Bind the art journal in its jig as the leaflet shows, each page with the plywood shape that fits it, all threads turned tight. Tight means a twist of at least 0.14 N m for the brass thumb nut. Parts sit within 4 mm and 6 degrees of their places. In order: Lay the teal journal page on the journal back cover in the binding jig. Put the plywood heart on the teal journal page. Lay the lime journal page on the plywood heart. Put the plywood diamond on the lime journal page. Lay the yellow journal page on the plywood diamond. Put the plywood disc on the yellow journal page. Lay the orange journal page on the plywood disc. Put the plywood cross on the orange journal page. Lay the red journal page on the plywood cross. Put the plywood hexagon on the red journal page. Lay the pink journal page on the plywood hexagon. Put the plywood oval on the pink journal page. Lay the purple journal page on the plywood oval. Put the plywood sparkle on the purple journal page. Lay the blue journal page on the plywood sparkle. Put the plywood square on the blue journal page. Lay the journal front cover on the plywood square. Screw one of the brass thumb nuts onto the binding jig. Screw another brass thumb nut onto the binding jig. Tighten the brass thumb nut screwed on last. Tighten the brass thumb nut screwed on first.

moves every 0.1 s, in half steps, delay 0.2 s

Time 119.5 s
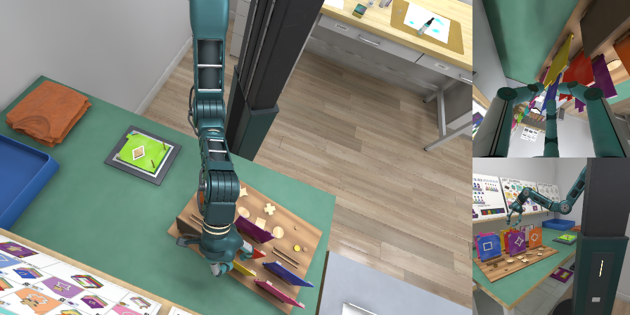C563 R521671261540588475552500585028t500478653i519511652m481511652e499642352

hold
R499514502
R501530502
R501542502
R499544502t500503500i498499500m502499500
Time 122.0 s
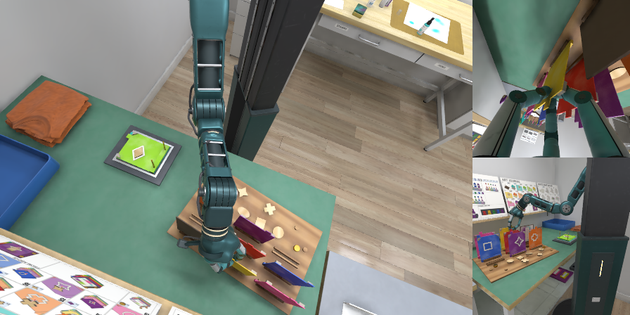C563 R521679261540588475553500585000t500491652i506503650m495503651e499643354

hold
hold
R499484498
R493468494499502498500m528483475
R476460482497510491500
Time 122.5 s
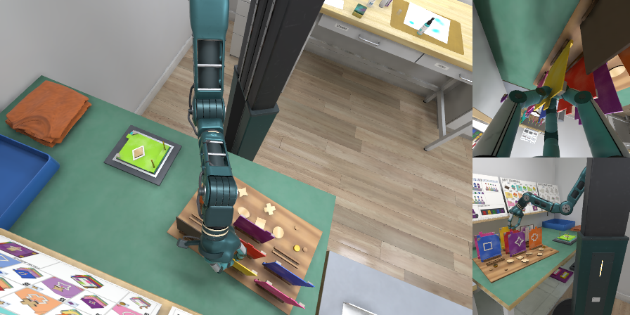C563 R521677260540588475553500585000t500491652i506503650m495503651e499643353

R455466476495518482500m527483475
R427470480496524478500m527483475
R402476493496524478500m527483475
R390484513498522480500m527482475
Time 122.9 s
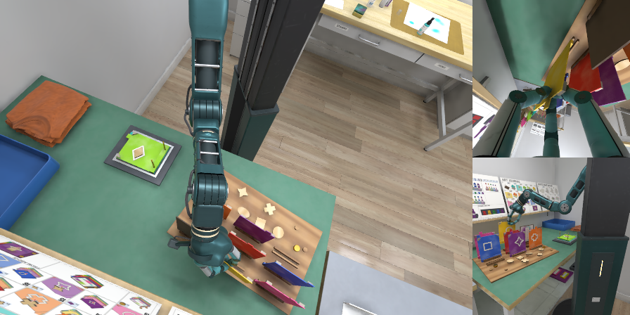C563 R513670256546583468561496579000t500491652i506503650m495503651e495642351

R389492529499522483500t500528481m529483474
R392498540501520484500t500522484i473484476
R396500548501518484500t500523484
R398500553501518482500t500501502i500500503m502499501
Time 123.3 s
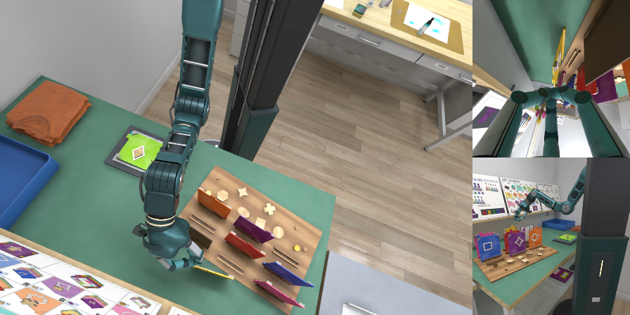C563 R490667261551576460572488568000t500495651i505503650m494503651e486644357

R401502558504520480500
R406504563504520478500
R410504571505520476500t500510495i490494494m512493493
R420504572507518477500t500507497i494497497m507496496
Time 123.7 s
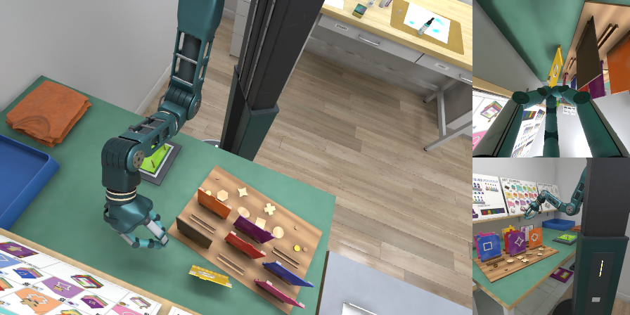C563 R469667273555569453578476557000t500492654i507504653m493504654e479647365

R452504548505510485500t500506497
R484502518502504494500t500506497i495497497m507496496
hold
R503500497502500501500
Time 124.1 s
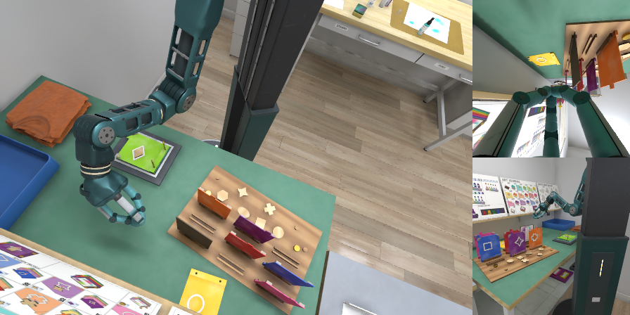C563 R459668283559564450580466550000t500493654i507504653m493504654e476648370

hold
Ri495497497m506496496
Rt500505497
R499502502
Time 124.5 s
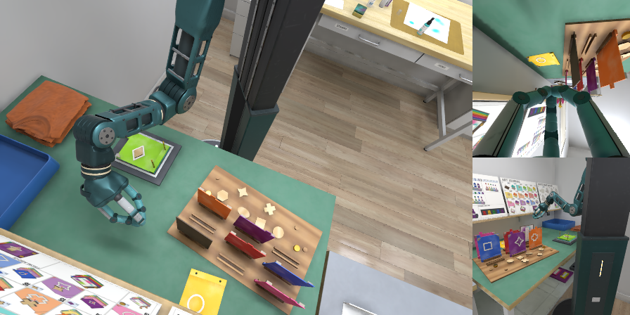C563 R459668282559564451580466550000t500493654i507504653m493504654e476648370

R500510500e500510500
R500522500e500522500
R500534500e500536500
R500546500e502542501
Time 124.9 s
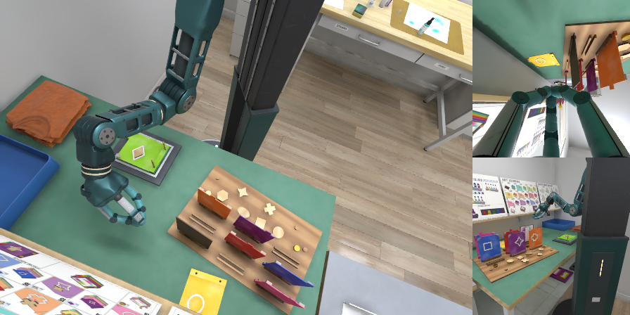C563 R459670283558564451580466550000t500492653i507504653m493504653e476650370

R500554500e501546502
R500552500m506497497e501546502
R500546500t500505497e500546500
R500546500e500546500
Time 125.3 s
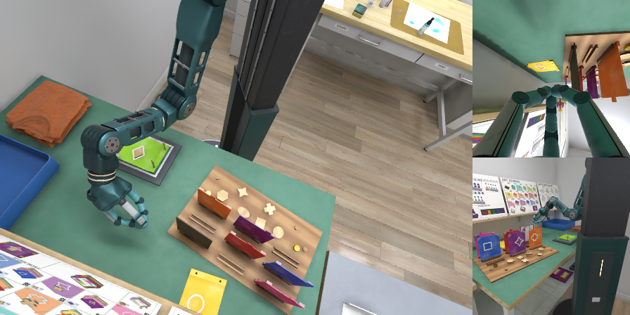C563 R459681283559564451580466550000t500492653i507504653m493504653e476659370

R500544500e500546500
R500544500e500546500
R500546500i496498498e500544500
R500544500e500544500
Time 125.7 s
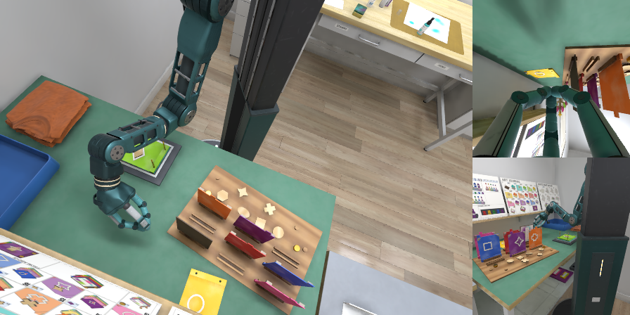C563 R459690283559564451580466550000t500492653i507504653m493504653e476669370

R500544500e500544500
R500542500e500544500
R500542500m505497497e500544500
R500542500t500504498e500544500
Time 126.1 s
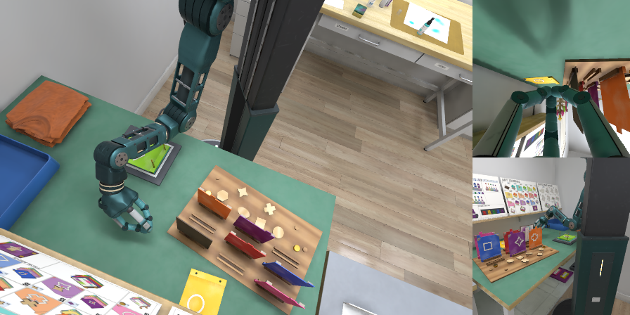C563 R459699282559564451580466550000t500492653i507504653m493504653e476678370

R500536500e499542498
R500524500e497536497
R500510500
hold
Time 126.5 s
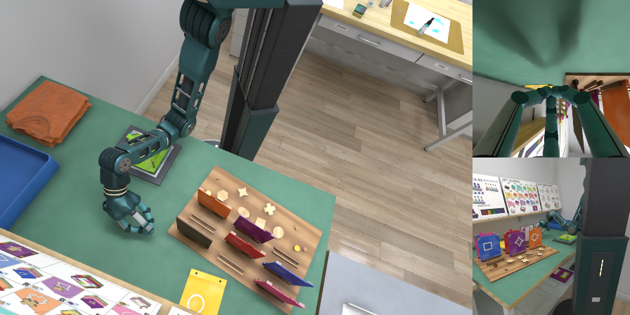C563 R459707282559564451580466550000t500492653i507504653m493504653e476686370

hold
hold
hold
R513494498499500510500t500502498i498499498m503498498
R530486492496502522500t500491500i507504500m493504500
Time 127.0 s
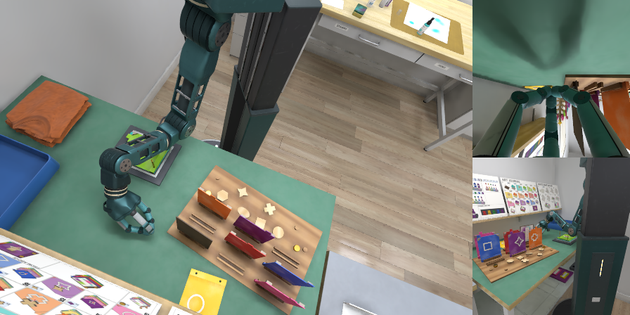C563 R459707282558564451580466550000t500492653i507504653m493504653e476687370

R541476483495500532500t500483499i518511500m481511500
R542472471496496534500t500477500i522513501m477513500
R537478446500490534500t500482500
R533486426506482529500i508505500m492505500
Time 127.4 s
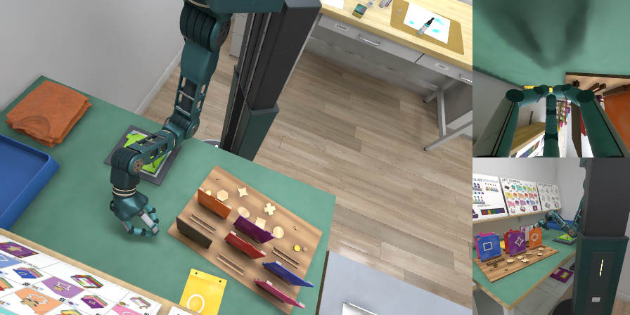C563 R465703280547572449584481550024t500480652i517510652m483510653e481688370

R534492422511476524500
R538496430515474521500
R550498446513472521500
R558496459511470520500t500501500
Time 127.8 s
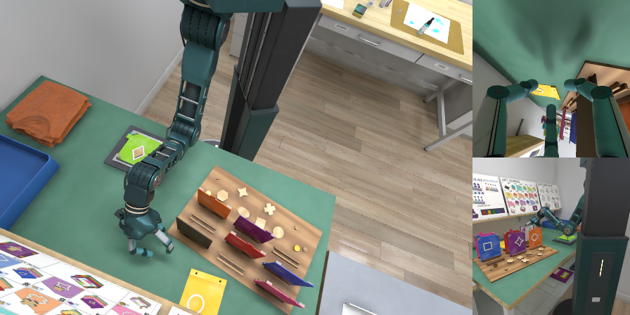C563 R472701266538583459579494561051t500466653i529517653m471517653e482682354

R562496468510470522500
R562496468511470520500
R560496466513472521500
R558494465513472519500i499500500
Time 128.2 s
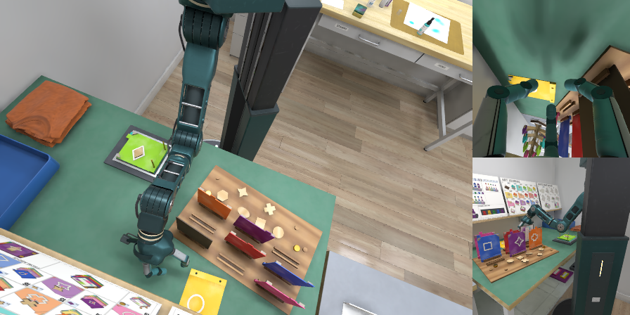C563 R483701258532591474565499576051t500466653i529517653m471517653e486676344

R559494470513472521500
R562498475512474522500
R565510478511474526500
R566524474508474528500
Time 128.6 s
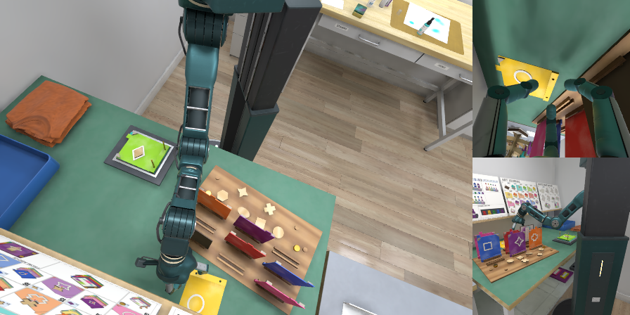C563 R495700252522597489548499588051t500467653i529517653m471517653e494668334

R558540461505474525500
R545548449504474520500
R525544453504478514500
R509532463502484509500
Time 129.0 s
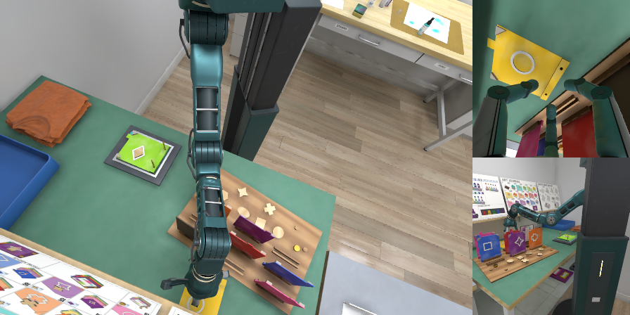C563 R507706245505600498531500595050t500467653i529517653m471517653e503658326

R499518477499492504500
R497506489498496499500
hold
hold
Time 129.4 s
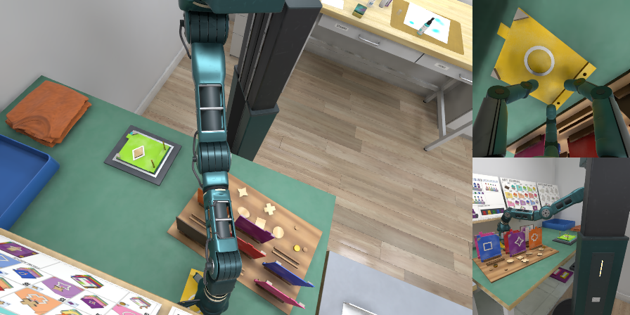C563 R509712238499600500521500598050t500467653i529517653m471517653e504650321

R500502500
hold
hold
hold
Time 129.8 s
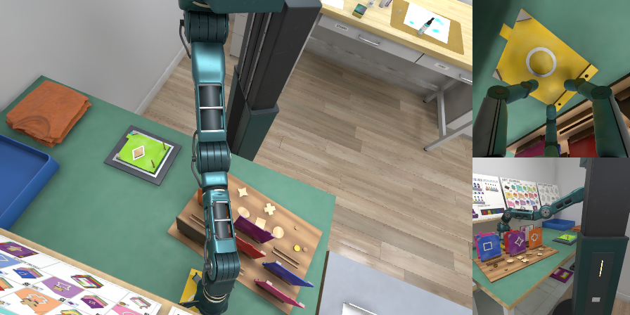C563 R509712238500600500521500598050t500467653i529517653m471517653e504650321

R500512500
R500524500
R500524500
R496516499499502502500
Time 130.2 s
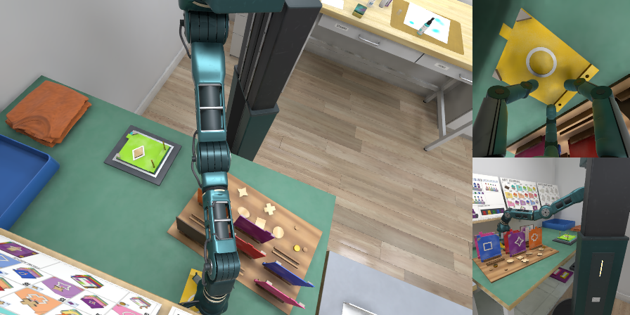C563 R509714238500600500521500598050t500467653i529517653m471517653e504649320

R481510507499510502500m501500500
R462510516502518501500
R446510521502524501500
R436510525502528501500
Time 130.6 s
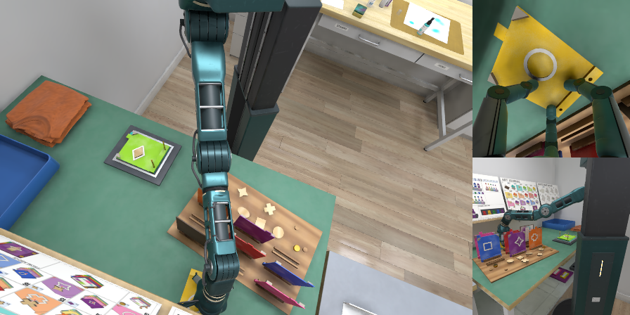C563 R507715239500600499525501597050t500467653i528516652m470517653e503651321

R433508530502530501500i501501500
R433508530501530502500
R434508530501532502500
R435508528501532502500m502499500
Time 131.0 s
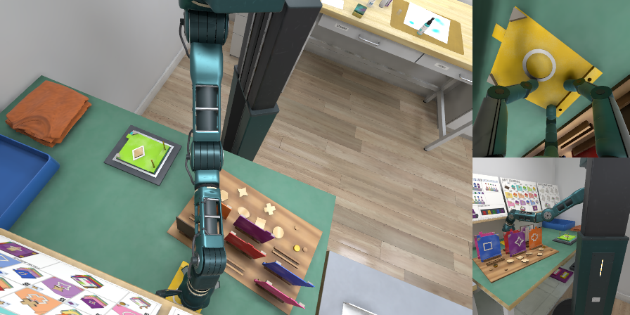C563 R495716243501600500543500590050t500467653i528516652m471517653e498658326

R436508531502532501500
R436508533502534501500
R437508535501534502500i502501501
R437508535501534502500
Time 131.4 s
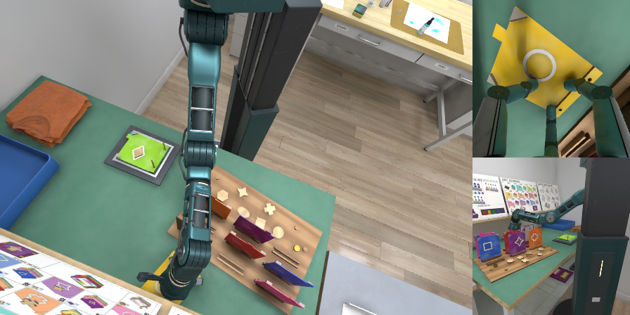C563 R483716249501600499562500579050t500467653i528516652m471517653e493663329

R438508538502536501500
R440508540502538501500
R442508541502538501500
R442508541504538501500
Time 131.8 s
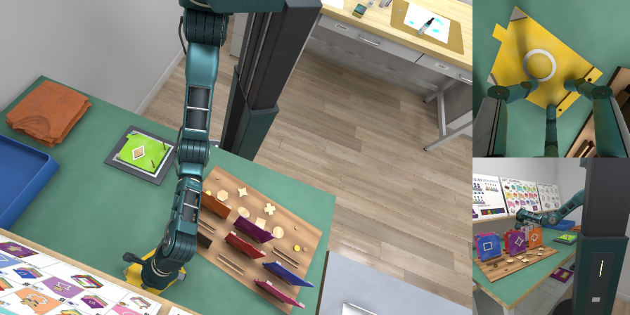C563 R471716255500600499579500561049t500467653i528516652m472516653e489666332

R443508543502538501500
R443508543502540501500
R443508543502540501500m500500499
R444508541502540501500i503502501
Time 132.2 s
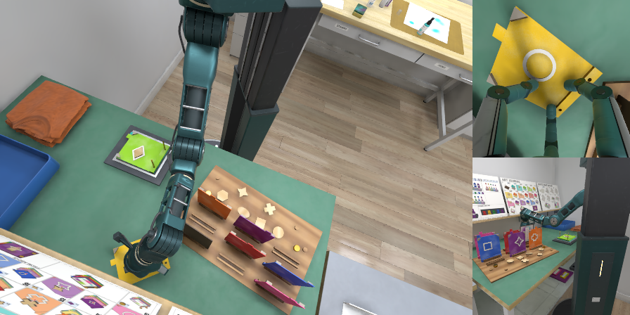C563 R460716263500600499592500538049t500467653i528516652m472516653e485668335

R444508541502542501500
R444508540502542501500m499500501
R444506540502542501500i502501502
R445506538500540500500t500499500
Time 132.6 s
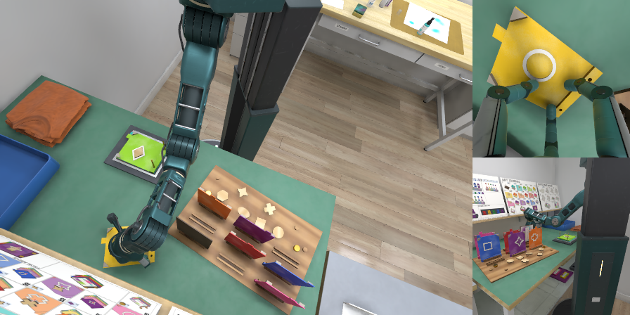C563 R449716271500600499599500510049t500467652i529517652m472516652e480669337

R445506538500540500500
R443508537502540501500
R443508535502542501500
R442508535502542501500
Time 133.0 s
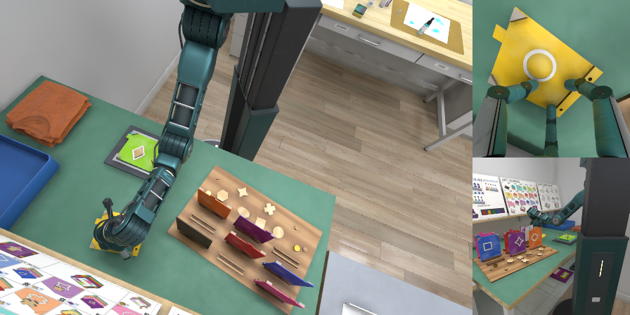C563 R438715278500600500598500482050t500467652i529517653m471517653e475668337

R442508535499540502500
R441508537499540502500t500499500
R440508538499540502500
R440508540501540502500i499499500
